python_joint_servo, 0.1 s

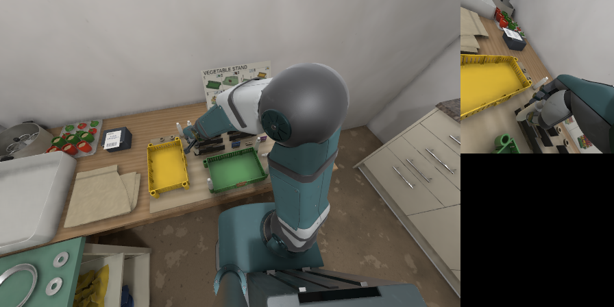R joints -37 14 126 1 0, 442 307 173, 1 1 -100, 80 60 2, 14, tips 15 31 124, 24 60 126, 6 60 125. Torso joints 648. Base. Head -4 58. Camera 9 168 766, 53 -3 -84, -6 -100 0
arm.servo_j([-0.646, 0.252, 2.207, 0.021, -0.001])
arm.gripper.move(0.014)
arm.move_thumb(0.015, 0.031, 0.124)
arm.move_index(0.024, 0.060, 0.126)
arm.move_middle(0.006, 0.060, 0.125)
torso.move(0.648)
base.move(0.000, 0.000, 0.000)
head.move(-0.064, 1.006)

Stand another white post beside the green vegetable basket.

arm.servo_j([-0.621, 0.223, 2.313, -0.036, 0.003])
arm.gripper.move(0.000)
arm.move_thumb(0.016, 0.045, 0.120)
arm.move_index(0.023, 0.053, 0.123)
arm.move_middle(0.006, 0.054, 0.122)
